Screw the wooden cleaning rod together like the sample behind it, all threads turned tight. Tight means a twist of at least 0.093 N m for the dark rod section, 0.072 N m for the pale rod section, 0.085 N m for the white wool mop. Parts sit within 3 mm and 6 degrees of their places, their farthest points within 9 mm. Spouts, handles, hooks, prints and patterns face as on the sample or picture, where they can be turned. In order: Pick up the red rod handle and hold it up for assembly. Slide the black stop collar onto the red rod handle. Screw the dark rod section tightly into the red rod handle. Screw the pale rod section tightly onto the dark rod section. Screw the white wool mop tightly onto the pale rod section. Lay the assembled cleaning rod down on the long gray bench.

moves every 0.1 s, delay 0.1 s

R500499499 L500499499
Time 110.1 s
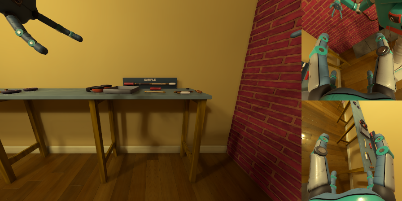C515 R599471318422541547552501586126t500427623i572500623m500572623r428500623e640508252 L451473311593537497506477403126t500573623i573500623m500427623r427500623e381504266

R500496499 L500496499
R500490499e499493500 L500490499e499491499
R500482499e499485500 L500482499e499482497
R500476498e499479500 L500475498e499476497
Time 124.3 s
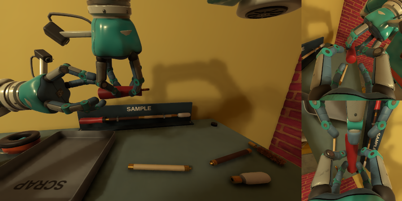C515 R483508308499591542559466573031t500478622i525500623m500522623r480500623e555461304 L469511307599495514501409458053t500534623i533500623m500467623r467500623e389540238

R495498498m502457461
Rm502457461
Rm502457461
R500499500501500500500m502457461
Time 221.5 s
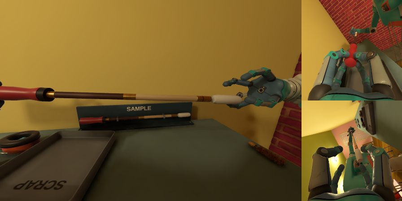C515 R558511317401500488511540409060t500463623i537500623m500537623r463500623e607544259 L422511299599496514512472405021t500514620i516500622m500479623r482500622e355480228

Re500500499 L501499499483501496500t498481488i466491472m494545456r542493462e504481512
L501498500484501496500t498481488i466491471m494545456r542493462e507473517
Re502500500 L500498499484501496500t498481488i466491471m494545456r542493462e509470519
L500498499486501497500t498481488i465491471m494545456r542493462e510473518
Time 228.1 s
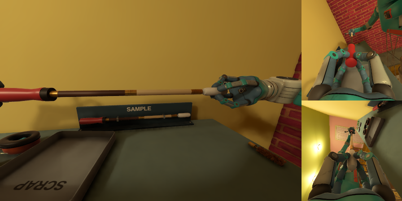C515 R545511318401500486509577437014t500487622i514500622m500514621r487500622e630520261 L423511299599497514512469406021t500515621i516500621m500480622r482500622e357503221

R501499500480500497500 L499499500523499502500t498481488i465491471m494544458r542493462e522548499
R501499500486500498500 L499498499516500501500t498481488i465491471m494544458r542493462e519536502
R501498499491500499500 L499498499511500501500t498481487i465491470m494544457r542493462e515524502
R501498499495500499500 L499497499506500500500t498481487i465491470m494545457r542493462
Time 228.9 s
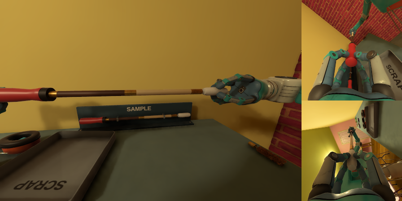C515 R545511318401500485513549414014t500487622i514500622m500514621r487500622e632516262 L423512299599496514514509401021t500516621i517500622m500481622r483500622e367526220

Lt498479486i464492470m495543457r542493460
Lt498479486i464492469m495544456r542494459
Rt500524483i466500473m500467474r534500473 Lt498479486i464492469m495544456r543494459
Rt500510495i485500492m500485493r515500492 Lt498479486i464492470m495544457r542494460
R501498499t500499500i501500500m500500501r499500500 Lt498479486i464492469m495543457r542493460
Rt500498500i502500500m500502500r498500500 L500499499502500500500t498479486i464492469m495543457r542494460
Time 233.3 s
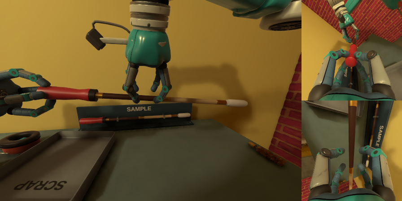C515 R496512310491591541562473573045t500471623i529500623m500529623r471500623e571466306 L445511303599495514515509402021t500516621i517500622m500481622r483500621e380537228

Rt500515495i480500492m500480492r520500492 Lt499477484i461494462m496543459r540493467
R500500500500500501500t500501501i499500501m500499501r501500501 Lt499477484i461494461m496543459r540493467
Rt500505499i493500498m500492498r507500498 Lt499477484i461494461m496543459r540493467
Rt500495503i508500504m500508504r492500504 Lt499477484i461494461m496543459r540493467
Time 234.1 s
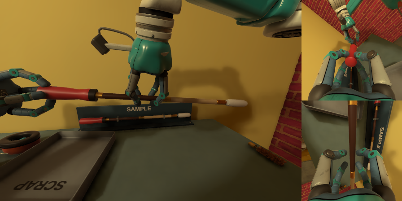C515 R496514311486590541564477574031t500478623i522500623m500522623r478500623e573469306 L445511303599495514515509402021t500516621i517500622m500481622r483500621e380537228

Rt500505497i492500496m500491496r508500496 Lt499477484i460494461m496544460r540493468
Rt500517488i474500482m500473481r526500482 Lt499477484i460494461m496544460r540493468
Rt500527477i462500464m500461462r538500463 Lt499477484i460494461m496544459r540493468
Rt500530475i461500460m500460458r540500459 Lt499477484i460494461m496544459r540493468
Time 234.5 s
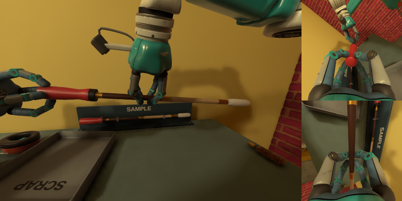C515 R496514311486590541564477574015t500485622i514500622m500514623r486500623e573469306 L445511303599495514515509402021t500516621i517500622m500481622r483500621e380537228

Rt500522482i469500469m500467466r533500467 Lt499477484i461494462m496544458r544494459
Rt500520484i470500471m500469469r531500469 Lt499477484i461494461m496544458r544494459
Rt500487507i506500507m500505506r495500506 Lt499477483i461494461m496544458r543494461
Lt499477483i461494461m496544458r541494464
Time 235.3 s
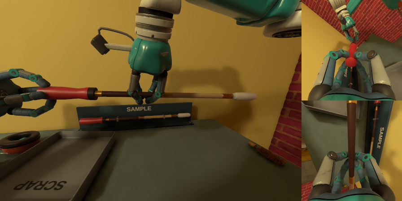C515 R496514311486590541564477574010t500485623i509500622m500508622r492500622e573469306 L445511303599495514515509402021t500515620i517500621m500481622r482500622e380537228

Rt500524481i468500466m500466464r533500465 Lt499477484i461494461m496544458r542494463
Rt500517488i473500477m500471475r527500476 Lt499477484i461494461m496544458r542494463
Rt500491505i505500504m500504503r495500504 Lt499477484i461494461m496544459r542494464
Rt500489504i507500504m500506503r493500504 Lt499477484i461494461m496544459r542494464
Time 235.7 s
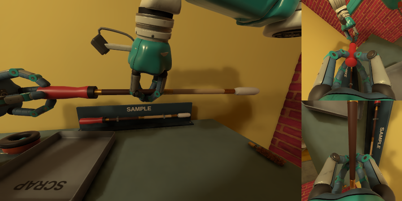C515 R496514311486590541564477574000t500494619i505500619m500506620r496500619e573469306 L445511303599495514515510402021t500515620i517500621m500481622r482500622e380537228

Rt500486504i514500504m500512503r486500504 Lt499477484i461494461m496544459r541494464
R500498499t500485502i519500502m500517501r481500502 Lt499477484i461494460m496544458r541494465
R500498499500500499500t500488500i518500500m500517500r482500500 Lt499477484i461494461m496544459r541494466
R500497498t500492500i512500500 Lt499477484i461494461m496544459r540494467
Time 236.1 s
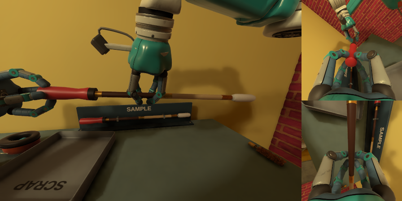C515 R496514311486590541564477574024t500479623i516500623m500516623r484500624e573469306 L444511303599495514515509402021t500515620i517500621m500481622r482500622e380537228

R500497498500501499500 Lt499477484i461494461m496544459r541494466
R501497498501501499500 Lt499477484i461494460m496544458r541494465
R501497499501501498500 Lt499477484i461495460m496544459r541494466
R500497498 Lt499477484i461495460m496544459r541494466
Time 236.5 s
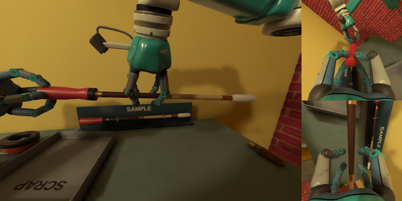C515 R496513311488590541564475573043t500471623i528500623m500528623r472500623e572468306 L445511303599495514515509402021t500515620i517500621m500481622r482500622e380537228

R500497498 Lt499477484i461495460m496544459r541494466
R500497498500500499500 Lt499477484i460495460m496544459r541494466
Lt499477484i460495460m497544459r541494466
R500499499 Lt499477484i460495460m497544459r541494466
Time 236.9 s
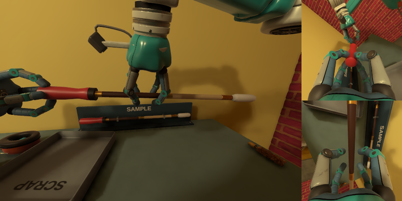C515 R496513310490591541564474573044t500471623i528500623m500528623r471500623e571468306 L445511303599495514515509402021t500515620i517500621m500481622r482500622e380537228

Lt499477484i460495460m497544459r541494466
Lt499477484i460495460m497544459r541494466
Lt499477484i460495460m497544459r541494466
Rt500502500i499500500 Lt499477484i460495460m497544459r541494466
R501496498t500510500i491500500m500491500r509500500 Lt499476484i460495460m497544459r541494466
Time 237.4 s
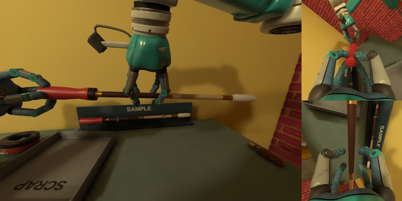C515 R496513310490591541564474573044t500471623i528500623m500528623r471500623e571467306 L445511303599495514515509402021t500515620i517500622m500481622r482500622e380537228

R501493496t500513500i488500500m500488500r511500500 Lt499476483i460495459m497544458r541494466
R501493496t500513500i487500500m500488500r512500500 Lt499476484i460495459m497544459r541494466
Rt500512500i487500500m500488500r512500500 Lt499476483i460495459m497544459r541494466
Rt500502499i498500499m500493500r507500500 Lt499476483i460495459m497544459r541494466
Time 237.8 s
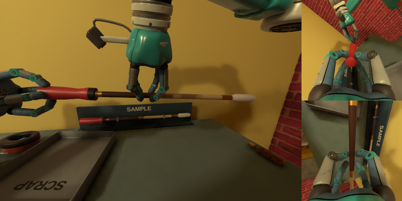C515 R496511309490591541564474573021t500484624i518500624m500518623r482500623e571467306 L445511303599495514515510402021t500515621i517500621m500481622r482500622e380537228

R500499499t500515490i478500486m500480488r519500488 Lt499476483i460495459m497544459r541494466
Rt500527479i463500468m500465470r533500472 Lt499476484i460495459m497544459r540494467
Rt500532472i459500457m500460457r539500459 Lt499476484i460495459m497544459r540494467
Rt500530474i460500460m500461460r538500462 Lt499476484i460495459m497544459r541494466
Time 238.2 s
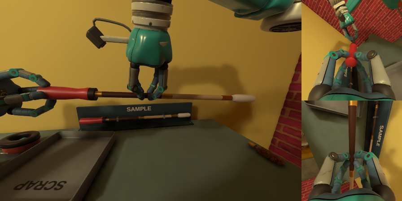C515 R496511309490591541564474573014t500487622i514500622m500514622r486500622e571466306 L445511303599495515515510402021t500515621i516500621m500481622r482500622e380537228

Rt500529475 Lt499476484i460495459m497544459r541494466
Rt500528476 Lt499476484i460495459m497544459r541494466
Rt500528477 Lt499476483i460495459m497544459r541494466
Lt499476483i460495459m497544459r541494466
Lt499476483i460495459m497544459r541494466
Lt499477484i460496459m498543460r540495467
Lt500488494i477498485m498525486r522498489
R500498499 Lt500501500i499500500m500501500r501500500
L500498499t500502500i501500500m500499500r499500500
L500499499500500500500t500503500i502500500m500498500r498500500
R502498499 L498499498t500503499i503500499m500497499r497500499
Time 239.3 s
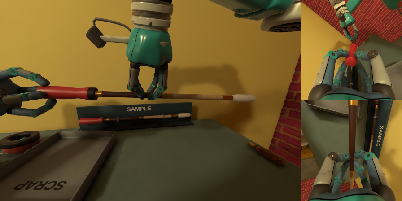C515 R496511309490591541564474573013t500488621i514500622m500514622r486500622e571467306 L444511303599495514515509402026t500518621i519500623m500479623r480500623e380537228

R505499500 L494499498t500510501i510500500m500491500r490500500
R512506503499499500500 L484499497t500513502i514500501m500488500r485500500
R521514507498498499500 L472500495t500512502r488500501
R528524511495493496500 L465501493r493500500
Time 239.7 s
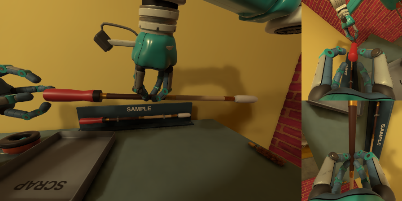C515 R500513310490591540563475574013t500488621i514500622m500514622r486500622e574468306 L439511302599495514515509402045t500529622i529500623m500470623r470500623e379537227

R530534514491487493500 L463501493r498500500
R528540515488483492500 L466500494t500502500e499500495
R525541514487481492500 L472500495i501500500e502502498
R521542512487480493500t500527478m500461459 L481500496
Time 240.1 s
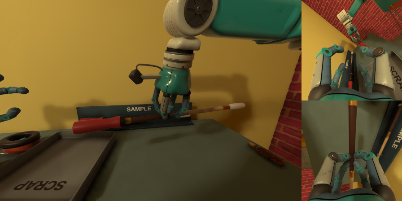C515 R512529316492596525545481587013t500488621i514500622m500514622r486500622e587476305 L424512300599495515515509402054t500534623i533500623m500466623r466500623e376535223

R517541510488481494500 L489499497
R514539508490485496500 L495499499
R511535506493490498500
R507529504496494499500
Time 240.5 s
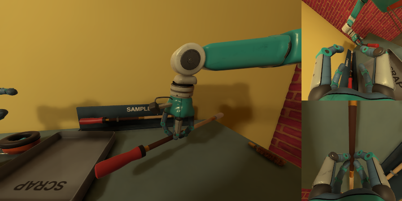C515 R519548320496600507521494598013t500488621i514500622m500514622r486500622e592485303 L420512299599495515515509402055t500534623i534500623m500466623r466500623e375535222

R504523502e499510499
R502517500500499500500
R501511500
R501506499
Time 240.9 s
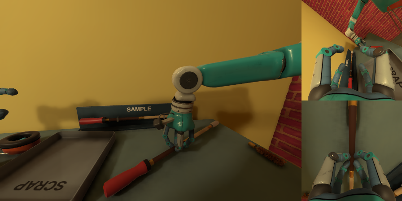C515 R521558321496600505516496599013t500488621i514500622m500514622r486500622e592490303 L420512299599495515515509402055t500534623i534500623m500466623r466500623e376535223

R500502499
hold
hold
R500498500t500527480i460500460m501461459r537500462
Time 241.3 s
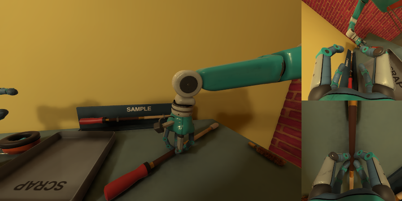C515 R521559321496600505516496599013t500488621i514500622m500514622r486500622e592492302 L420512299599495515515509402055t500534623i534500623m500466623r466500623e375535223

R500499500
R500501499
R500503499
R500504499
R500499499
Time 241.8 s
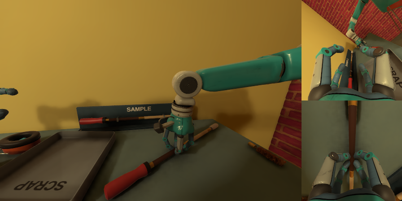C515 R521560322496600505517496599013t500488621i514500622m500514622r486500622e592492302 L420512299599495515515509402055t500534623i534500623m500466623r466500623e375535223

hold
hold
hold
hold
hold
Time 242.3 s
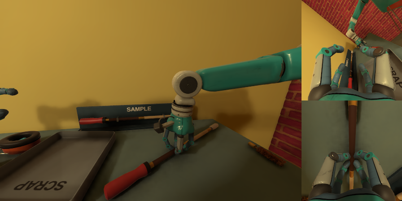C515 R521560322496600505517496599013t500488621i514500622m500514622r486500622e592492302 L420512299599495515515509402055t500534623i534500623m500466623r466500623e375535223

R500498499t500515491i475500483m501475482r523500484
Rt500501500i499500500m500499500r501500500
Rt500499500i501500500m500501500r499500500
Rt500498500i502500500m500502500r497500500
Rt500497499i503500499m500503499r497500499
R500498499t500493500i507500500m500507500r493500500
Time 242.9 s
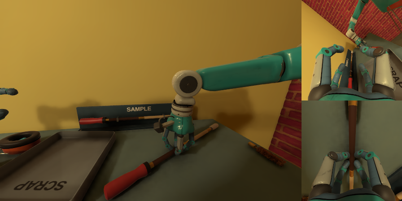C515 R521559322496600505517496599019t500485622i517500623m500517623r484500622e592492302 L420512299599495515515509402055t500534623i534500623m500466623r466500623e375535223

R500495499t500491501i508500500m500509500r491500501
R501490499t500492501i507500501r493500501
R501478499501500500500t500496501i503500501m500503501
R502466498504500500500
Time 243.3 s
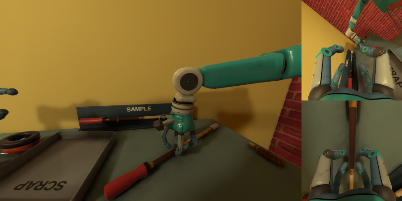C515 R521557321496600505517496599036t500476623i524500623m500525623r476500623e592491302 L420512299599495515515509402055t500534623i534500623m500466623r466500623e375535223

R502458496513501501500
R502456495521501501500
R502457495523501501500
R501462496520501501500
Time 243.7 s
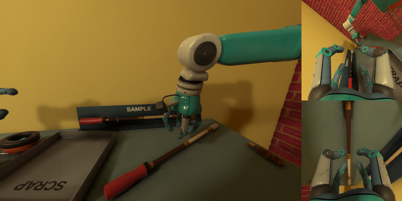C515 R521539320495596527518474595036t500475623i525500623m500525624r475500623e596482302 L420512299599495515515509402055t500534623i534500623m500466623r466500623e375535223

R501474498512500501500
R501486499505500501500
R501494499
R500497499
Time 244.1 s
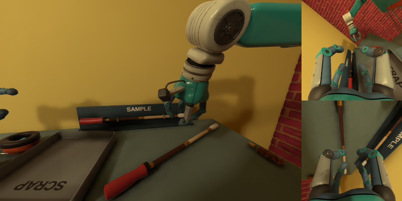C515 R522530320494591542519460590036t500475623i525500623m500525624r475500623e597476302 L420512299599495515515509402055t500534623i534500623m500466623r466500623e375535223

hold
hold
hold
hold
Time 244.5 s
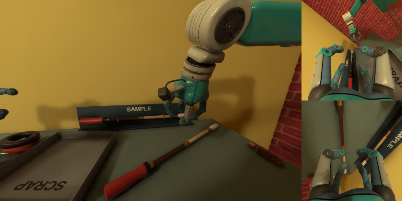C515 R522530320494591542519460590036t500475623i525500623m500525624r475500623e597476302 L420512299599495515515509402055t500534623i534500623m500466623r466500623e375535223

hold
hold
hold
hold
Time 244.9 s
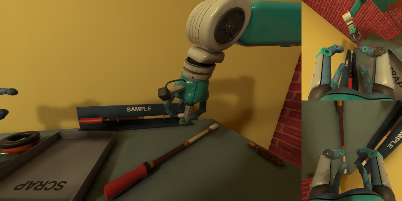C515 R522530320494591541519460590036t500475623i525500623m500525624r475500623e597476302 L420512299599495515515509402055t500534623i534500623m500466623r466500623e375535223

done
